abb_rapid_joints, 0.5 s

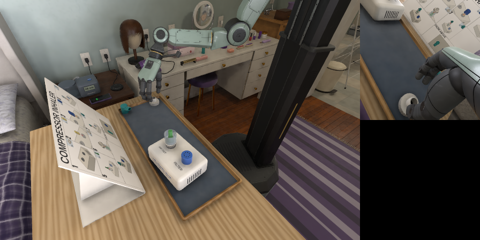R joints 8 18 76 32 -75 -61, 642 36 71, 0 1 -100, 65 76 0, 58, tips 19 18 149, 31 95 150, 8 95 150, -13 48 80. Torso joints 840. Camera 659 808 574, -14 -74 -66, -98 19 0
MoveAbsJ [8.2,17.6,76.3,32.3,-74.7,-61.2], vmax, fine, tool0;
g_MoveTo 57.8;
Set_thumb [19.4,17.8,148.9];
Set_index [30.7,94.8,150.3];
Set_middle [8.0,94.6,150.0];
Set_ring [-13.3,48.3,79.7];
Set_torso [839.9];

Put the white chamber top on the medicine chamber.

MoveAbsJ [9.8,18.1,74.5,32.6,-74.4,-63.2], vmax, fine, tool0;
g_MoveTo 57.7;
Set_thumb [19.3,18.0,148.9];
Set_index [30.8,95.5,150.2];
Set_middle [8.0,95.1,149.9];
Set_ring [-13.3,48.3,79.1];
